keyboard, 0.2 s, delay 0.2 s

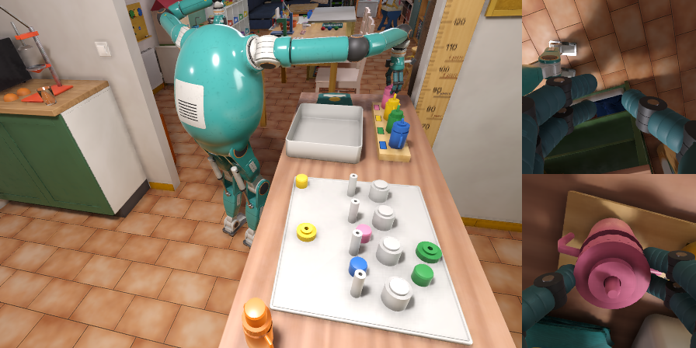R 578 524 1294, 2 100 1, 5 0 -100, 47, tips 0 -31 145, 12 32 146, -12 33 146. L -244 378 1742, -1 100 -1, 56 1 83, 19, tips 0 19 145, 12 -17 147, -12 -17 147. Base. Camera 1475, -4 61 79, 100 6 0

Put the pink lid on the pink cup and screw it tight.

R> d1 f1 w1 e19 x15 L> x1
